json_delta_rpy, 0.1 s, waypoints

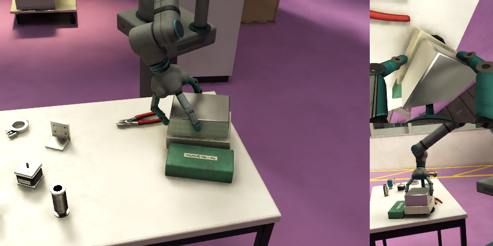R 313 559 104, -34 33 -88, -62 62 48, 144, tips 0 -76 180, 74 35 180, -78 38 180. Camera 1053 1355 935, -53 -57 -62, -77 64 7

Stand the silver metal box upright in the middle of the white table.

{"arm": {"position": {"x": 0.0, "y": 0.0, "z": 30.0}, "rotation": {"roll": 1.0, "pitch": 0.5, "yaw": -0.7}, "grip": 0.70, "thumb": {"thumb_x": 0.0, "thumb_y": 22.8, "thumb_z": -1.5}, "index": {"index_x": -43.0, "index_y": -13.0, "index_z": -4.0}, "middle": {"middle_x": 44.7, "middle_y": -14.2, "middle_z": -2.2}}}
